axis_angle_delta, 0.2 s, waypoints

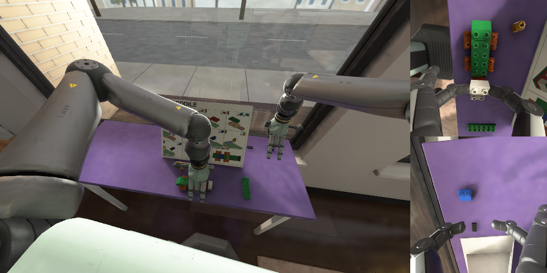R 636 -203 87, 0 0 -100, -100 -6 0, 43, tips 0 -31 129, 23 103 129, 0 29 130, -23 103 129. L 379 92 52, 1 0 -100, 100 4 1, 27, tips 0 24 128, 23 -78 145, 0 -20 130, -23 -77 145. Base. Camera 133 16 610, 66 15 -74, 21 -98 0

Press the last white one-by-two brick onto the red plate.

right position: 0.0 0.0 0.0; rotation: -0.66 0.75 -0.06 0.7; gripper: 4.3; thumb: 0.0 0.0 0.0; index: 0.0 0.0 0.0; middle: 0.0 0.1 0.1; ring: 0.0 0.0 0.0
left position: -0.3 -0.9 -1.6; rotation: -0.67 0.12 0.73 0.2; gripper: 1.2; thumb: 0.0 -0.4 -0.2; index: 0.0 0.0 0.0; middle: 0.0 0.7 -0.3; ring: 0.0 -0.1 0.0
base: 0.0 0.0 0.0
